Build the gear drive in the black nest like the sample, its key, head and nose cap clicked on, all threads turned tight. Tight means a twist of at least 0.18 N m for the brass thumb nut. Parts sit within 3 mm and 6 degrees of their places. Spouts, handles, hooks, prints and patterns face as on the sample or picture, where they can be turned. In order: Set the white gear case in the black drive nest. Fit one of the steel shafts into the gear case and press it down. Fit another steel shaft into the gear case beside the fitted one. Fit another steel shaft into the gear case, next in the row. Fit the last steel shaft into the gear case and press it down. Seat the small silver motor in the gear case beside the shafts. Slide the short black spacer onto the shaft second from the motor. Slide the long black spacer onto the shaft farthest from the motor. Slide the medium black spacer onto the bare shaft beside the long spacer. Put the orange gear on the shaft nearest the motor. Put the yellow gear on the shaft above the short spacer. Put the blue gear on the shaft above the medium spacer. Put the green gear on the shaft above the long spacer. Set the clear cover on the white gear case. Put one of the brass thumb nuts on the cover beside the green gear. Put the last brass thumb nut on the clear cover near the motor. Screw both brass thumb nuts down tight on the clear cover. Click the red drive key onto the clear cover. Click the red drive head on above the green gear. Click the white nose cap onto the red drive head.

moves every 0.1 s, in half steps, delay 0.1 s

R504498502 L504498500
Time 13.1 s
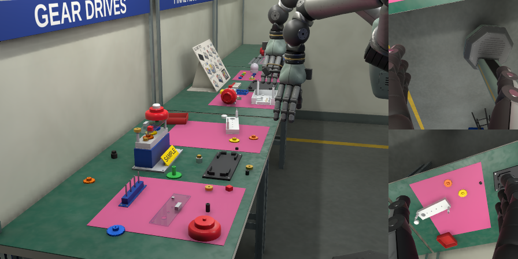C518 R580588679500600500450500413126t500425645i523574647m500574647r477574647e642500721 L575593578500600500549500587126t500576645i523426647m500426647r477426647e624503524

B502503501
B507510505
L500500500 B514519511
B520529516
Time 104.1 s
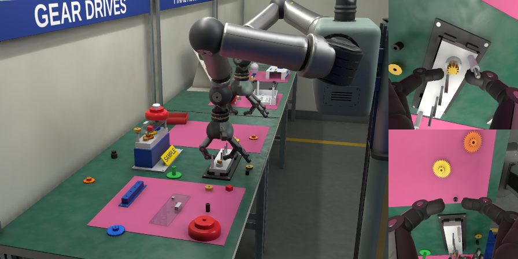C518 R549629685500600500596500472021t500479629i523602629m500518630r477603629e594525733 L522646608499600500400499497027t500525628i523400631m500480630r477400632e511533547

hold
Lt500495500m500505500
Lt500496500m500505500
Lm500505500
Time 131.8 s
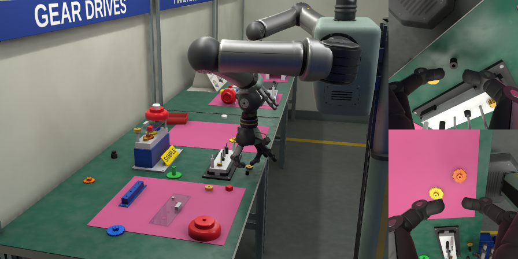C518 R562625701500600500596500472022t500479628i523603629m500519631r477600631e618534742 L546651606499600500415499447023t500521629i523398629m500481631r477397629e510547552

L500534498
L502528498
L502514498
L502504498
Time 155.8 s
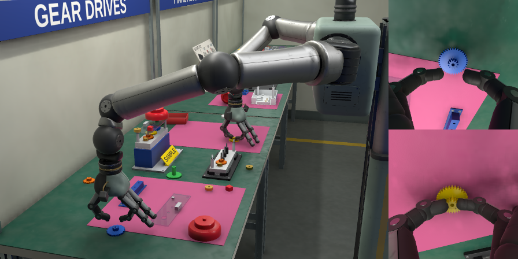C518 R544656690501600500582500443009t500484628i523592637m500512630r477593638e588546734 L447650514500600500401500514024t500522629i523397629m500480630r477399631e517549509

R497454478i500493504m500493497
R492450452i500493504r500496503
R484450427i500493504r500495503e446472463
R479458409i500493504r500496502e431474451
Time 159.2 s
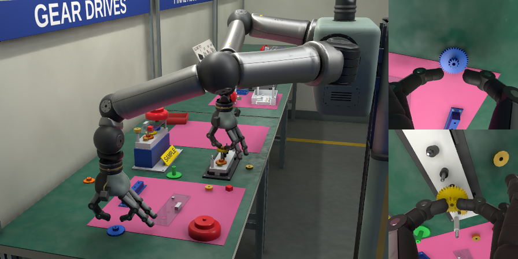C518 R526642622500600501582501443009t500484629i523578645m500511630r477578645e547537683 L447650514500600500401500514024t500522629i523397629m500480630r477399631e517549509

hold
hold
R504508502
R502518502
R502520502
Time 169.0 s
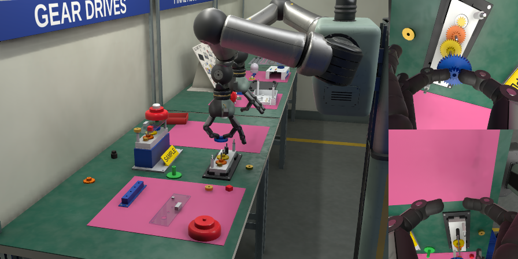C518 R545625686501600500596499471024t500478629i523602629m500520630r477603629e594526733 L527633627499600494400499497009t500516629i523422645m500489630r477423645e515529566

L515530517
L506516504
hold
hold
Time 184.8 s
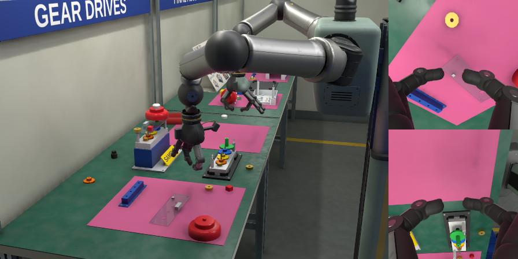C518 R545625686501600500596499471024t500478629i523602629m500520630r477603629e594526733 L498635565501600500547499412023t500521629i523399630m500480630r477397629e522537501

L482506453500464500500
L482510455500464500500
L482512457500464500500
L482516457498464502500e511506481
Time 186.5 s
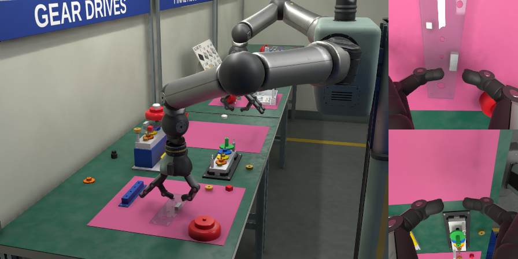C518 R545625686501600500596499471024t500478629i523602629m500520630r477603629e594526733 L487651543500600500594500467023t500521629i523399630m500480630r477397629e527548491

L502530502
L502516500
L502504500
hold
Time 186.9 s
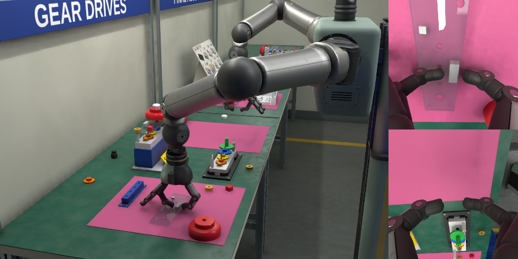C518 R545625686501600500596499471024t500478629i523602629m500520630r477603629e594526733 L487657543500600500594500466023t500521629i523399630m500480630r477397629e527550492

hold
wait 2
L502498502
hold
hold
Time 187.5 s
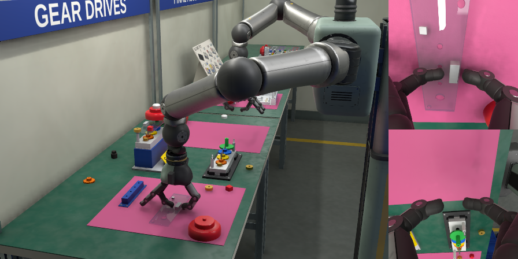C518 R545625686501600500596499471024t500478629i523602629m500520630r477603629e594526733 L487657543500600500594500467023t500521629i523399630m500480630r477397629e527550492

hold
Rt500498503m500502503
Rt500487512m500513511
Rt500470518m500533517
Rt500457515m500541514
Rt500458506m500536506
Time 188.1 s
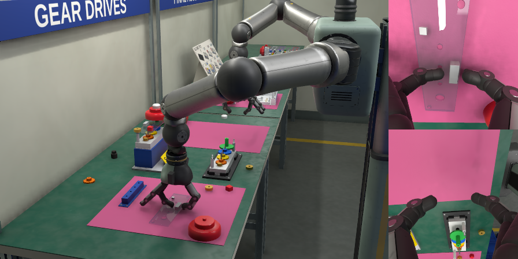C518 R545625686501600500596499471077t500454646i523602629m500549648r477603629e594526733 L487657543500600500594500467023t500521629i523399630m500480630r477397629e527550492

Rm500525499
Rt500485497
hold
hold
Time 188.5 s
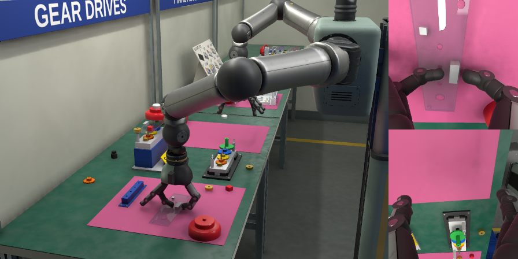C518 R545625686501600500596499471126t500426646i523602629m500573647r477603629e594526733 L487657543500600500594500467023t500521629i523399630m500480630r477397629e527550492

R516506495t500502500m500497500 Lt500497499m500503500
R532514492t500506500m500493500 Lt500495500m500505500
R536516490t500509500m500490500e506504504
R532512490t500510499m500490499 Lt500496500m500505500e496494504
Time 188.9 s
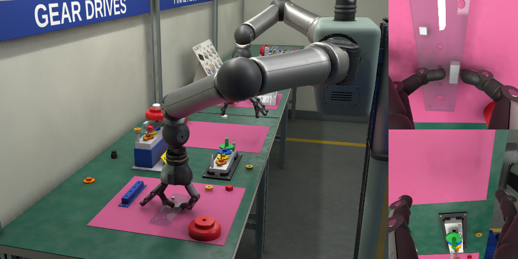C518 R550628684500600500596500471117t500431646i523602629m500566647r477603629e595527734 L488657543500600500594500467016t500518629i523399630m500484630r477397629e527550492

R520506495t500509499m500490499 Lt500497500m500505500
R508502500t500508499m500489499 Lt500497500m500505500
Rt500507499m500489500 L502498500t500497500m500505500
Rt500506500m500489501 Lt500501500m500501500
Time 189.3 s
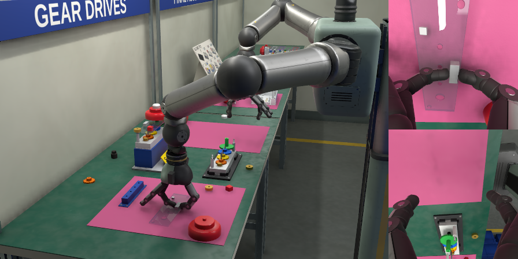C518 R552629684501600500596500471094t500441645i523602629m500553646r477603629e596528734 L487657543500600500594500467009t500515630i523399630m500488631r477397629e527549492

Rt500507500m500489501 Lt500499498i500500499m500503498r500501501
Rt500508500m500488500 Lt500497497i500503502m500506496r500504503
Rt500509500m500489500 Lt500495496i500506505m500508495r500507506
Rt500509500m500489500 Lt500496497i500506505m500507496r500506505
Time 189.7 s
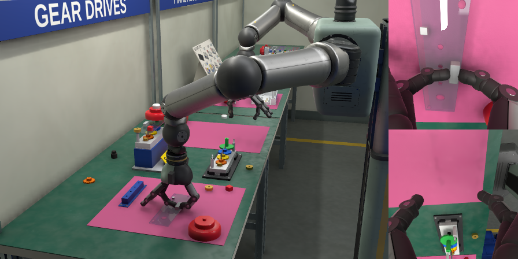C518 R552629684501600500596499471074t500448645i523602629m500540647r477603629e596528734 L488657543500600500594500466008t500515628i523404635m500489630r477401632e527549492

Rt500509500m500489500 L502490500t500495498i500505503m500507497r500506505
Rt500509500m500489500 L502482502500502500500i500504503r500506505
Rt500509500m500495500 L502472504500514500500r500507505
Rt500509500m500496500 L504464508498530500500i500505503m500508496
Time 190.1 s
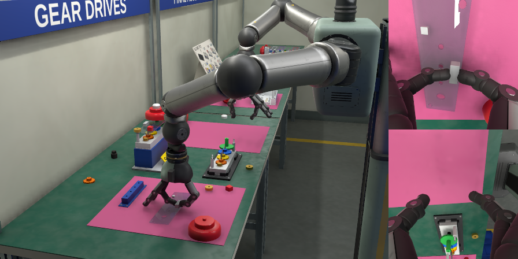C518 R552629684501600500596499471053t500458645i523602629m500529647r477603629e596528734 L488653544500600500593500462007t500514628i523409639m500489630r477408638e527548491

Rt500510500 L509462516498536500500i500502501
Rt500511500 L511464521500536500500r500503502
Rt500502499m500495499r500499501 L513470525500536500500i500502501
Rt500504499i500497503m500491498r500496504 L513474527500536500500i500504502e489482519
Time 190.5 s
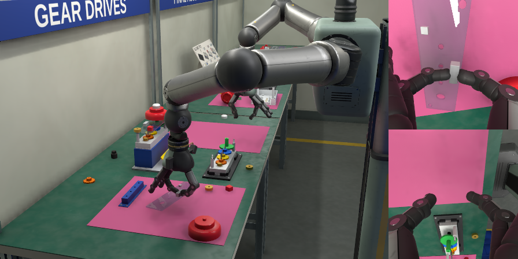C518 R552629684501600500596499471041t500467645i523602629m500526647r477603629e596528734 L489646548500600500579500438007t500514628i523412640m500489630r477412641e526544492

Rt500503500i500501500m500501500r500500501 L516478531500536500500e489482517
Rt500502500m500501500 L516480533500538500500i500504502e487486521
Rt500504500m500505501 L516482533500536500500i500504502e487490521
Rr500501499 L516484533500536500500e487490521
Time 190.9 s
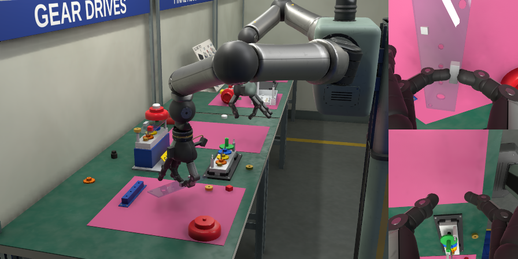C518 R552629684501600500596499471037t500469645i523602630m500525646r477601631e596528734 L492642555499600500559500419007t500514628i523417643m500489630r477413641e524541496

Rr500502498 L516486535500536500500i500503502e485488525
L516486533500536500500
L516488535500536500500
L518488535500536500500i500500499m500508495
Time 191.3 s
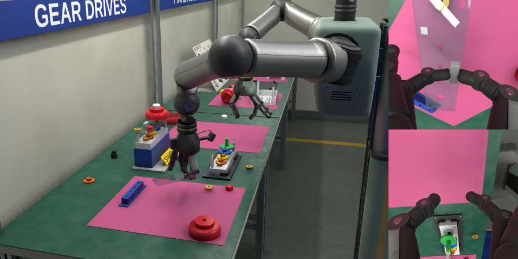C518 R552629684501600500596499471037t500472645i523602630m500526647r477601631e596528734 L495639563499600500534500406007t500514628i523420645m500489630r477413641e522538501

L518490535500536500500
L516490535500536500500
L518490537500536500500i500502501
L518492535500536500500e488486531
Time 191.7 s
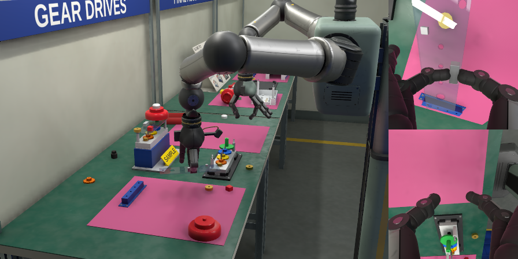C518 R552629684501600500596499471037t500472645i523602630m500526647r477601631e596528734 L499637571499600499506500400007t500514628i523420644m500489630r477413641e519537507

L518492533500536500500
L516490535500536500500
L516490537500536500500
L518492535500536500500
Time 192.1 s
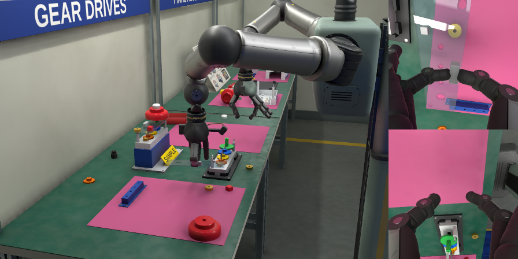C518 R552629684501600500596499471037t500472645i523602630m500526647r477601631e596528734 L502636579499600499478499402007t500514628i523422645m500489630r477413641e516534514

L518492535500536500500
L516492535500536500500
L516492535500536500500
L518492535502536500500e494488536
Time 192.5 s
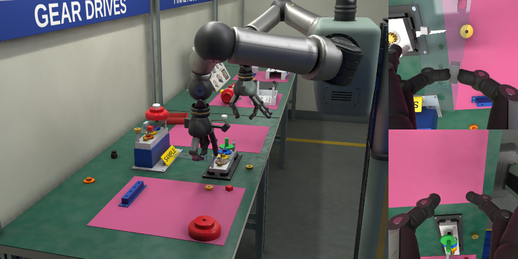C518 R552629684501600500596499471037t500472645i523602630m500526647r477601631e596528734 L506635587499600499452499412007t500514628i523422645m500489630r477413641e514533521

L518492537502538500500
L516492535500536500500
L516490533500536500500
R502498498 L516490533500536500500
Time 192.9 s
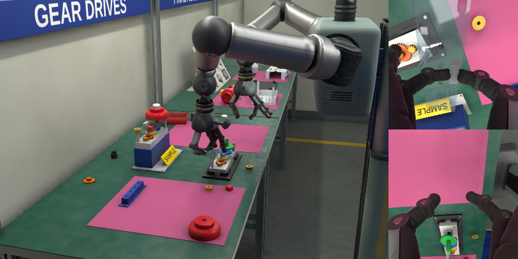C518 R552629684501600500596499471037t500472645i523602630m500526647r477601631e596528734 L509633595499600500430499429007t500514628i523422645m500489630r477413641e513530529

L518492535500536500500
L518492535500536500500
L516492533500536500500
L516492535500536500500t500497499m500509495
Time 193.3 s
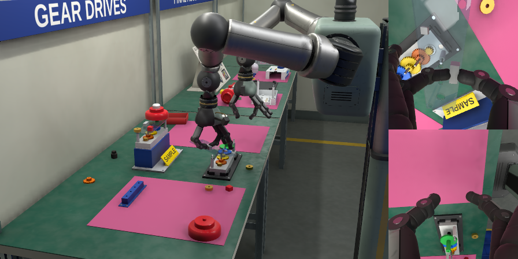C518 R552629684501600500596499471037t500472645i523602630m500526647r477601631e596528734 L512632603499600499413499451007t500514628i523422645m500489630r477413641e512529537

L516492535500536500500e500488538
L516492533502536500500e504484538
L518492533500536500500e502490536
L518492533500536500500e502494538
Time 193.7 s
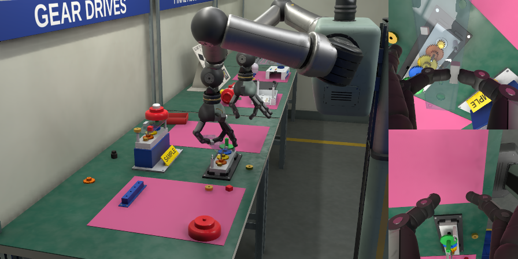C518 R552629684501600500596499471037t500472645i523602630m500526647r477601631e596528734 L516630611499600500403499478007t500515629i523422645m500490630r477413641e513526545

L516492535500536500500
L516492535500536500500
L518496535500536500500
L516500533502536500500
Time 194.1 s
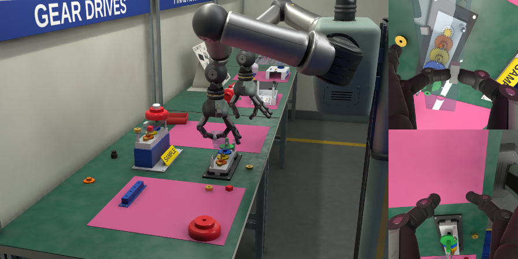C518 R552629684501600500596499471037t500472645i523602630m500526647r477601631e596528734 L519629619499600499400499505007t500515629i523422645m500490630r477413641e514524554

L513510527502536500500
L511518517500534500500
L506514508500522500500
hold
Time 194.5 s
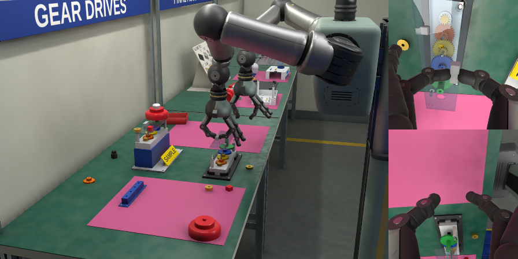C518 R552629684501600500596499471037t500472645i523602630m500526647r477601631e596528734 L521632624499600500404499528007t500515629i523422645m500490630r477413641e514525559

hold
hold
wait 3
R502498496 L500500496
hold
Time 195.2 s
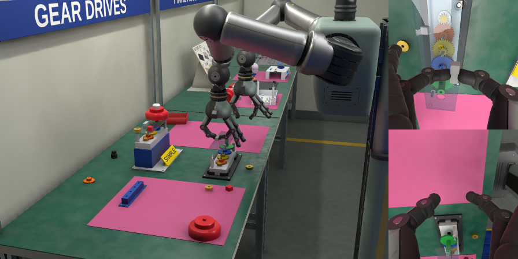C518 R552629684501600500596499471037t500472645i523602630m500526647r477601631e596527734 L521632624499600500404499528007t500515629i523422645m500490630r477413641e514525559

hold
hold
L504504500500500494500
L504508500500500490500
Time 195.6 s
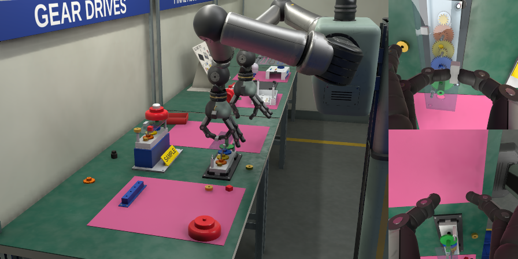C518 R552629684501600500596499471037t500472645i523602630m500526647r477601631e596527734 L521632624500600500404500528007t500515629i523422645m500490630r477413641e514526559

L502510498500500492500
L502510498
L502508498
R502498496 L502506498
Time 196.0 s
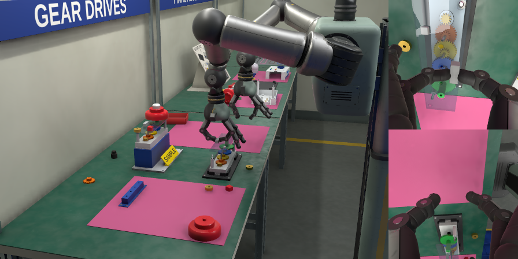C518 R552629684501600500596499471037t500472645i523602630m500526647r477601631e596527734 L521635624504600500404504528007t500515629i523422645m500490630r477413641e514528559

L502504498
hold
hold
hold
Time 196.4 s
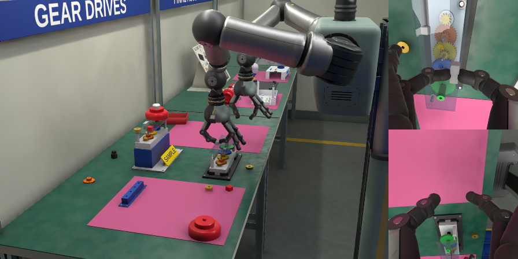C518 R552629683501600500596499471037t500472645i523602630m500526647r477601631e595527734 L521636624504600500404504528007t500515629i523422645m500490630r477413641e513529559

L502500498
L502504498
L502512498
L502518498
L502520498
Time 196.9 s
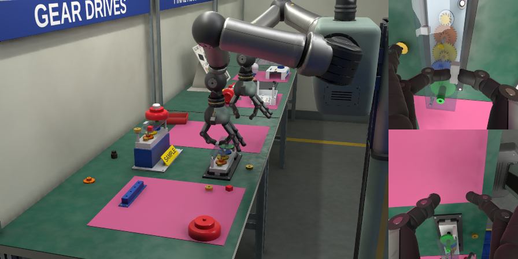C518 R552629683501600500596499471037t500472645i523602630m500526647r477601631e595527734 L522639624504600500404504528007t500515629i523422645m500490630r477413641e513531560

L502518498e500508508
L502512496
L502502498
hold
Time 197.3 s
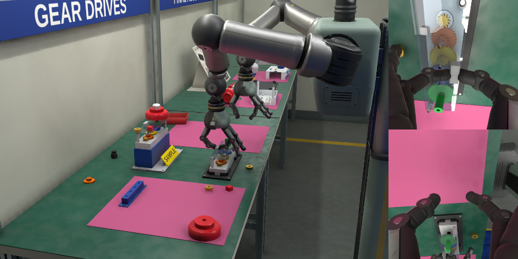C518 R552629683501600500596499471037t500472645i523602630m500526647r477601631e596528734 L521642624504600500404504528007t500515629i523422645m500490630r477413641e513532561

hold
Lt500498499m500504497
L502496498t500500499m500501500
Lt500501500m500499500
hold
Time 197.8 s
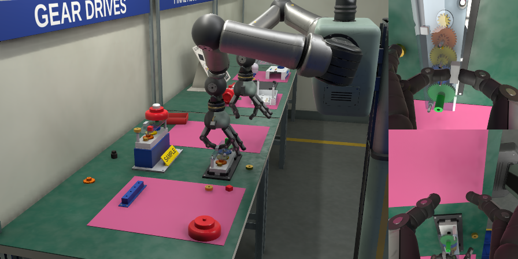C518 R552629683501600500596499471037t500472645i523602630m500526647r477601631e596528734 L521641624504600500404504528009t500516629i523422645m500489631r477413641e513532561

L502496498t500501500m500499499
L502494498t500502500
L502494498t500506500i500498499m500495500r500499499
Lt500506500i500487493m500492500r500492494
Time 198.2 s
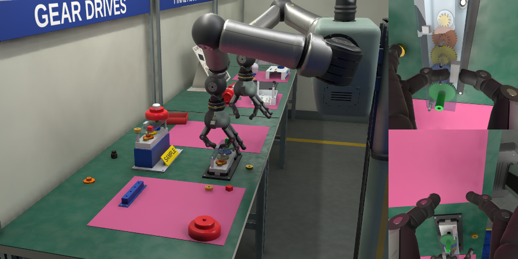C518 R552629683501600500596499471037t500472645i523602630m500526647r477601631e596528734 L522641624504600500404504528013t500518629i523422645m500487630r477413641e513531560

Li500482489r500491494
Lt500501500i500482488m500496500r500490492
R502500494500498500500 L500498498i500487491r500491493
R501504470500488500500 L500488498i500492494r500493494
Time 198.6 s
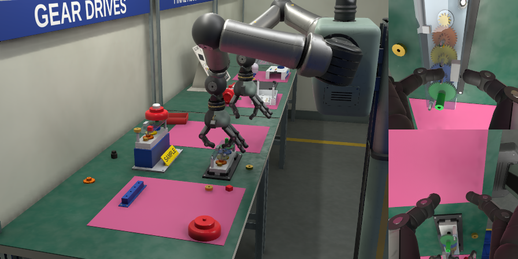C518 R552629683501600500596499472037t500472645i523602630m500526647r477601631e595528734 L521640624504600500404504528023t500522629i523403633m500481630r477403633e513531560

R499508442500478500500 L500476492i500495496
R500510418502474500500 L494464466
R499514402502474500500 L489458436500498502500i500497497r500497497
R499516394500474500500e408496430 L486464413
